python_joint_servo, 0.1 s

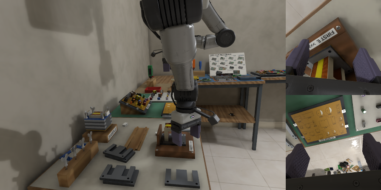R joints -42 9 1 139 7 -97 6, 143 -260 253, 0 0 -100, 1 -100 0, 94. L joints -12 53 -82 105 -8 -51 50, -12 278 66, 0 0 -100, 65 76 0, 78. Torso joints 655. Base. Camera -59 857 379, 32 -92 -25, -95 -31 -7
right.servo_j([-0.728, 0.149, 0.014, 2.431, 0.122, -1.694, 0.099])
right.gripper.move(0.094)
left.servo_j([-0.210, 0.919, -1.436, 1.827, -0.133, -0.897, 0.870])
left.gripper.move(0.078)
torso.move(0.655)
base.move(0.000, 0.000, 0.000)

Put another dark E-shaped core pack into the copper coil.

right.servo_j([-0.728, 0.149, 0.014, 2.429, 0.122, -1.692, 0.099])
left.servo_j([-0.106, 0.967, -1.552, 1.821, -0.120, -0.855, 0.571])
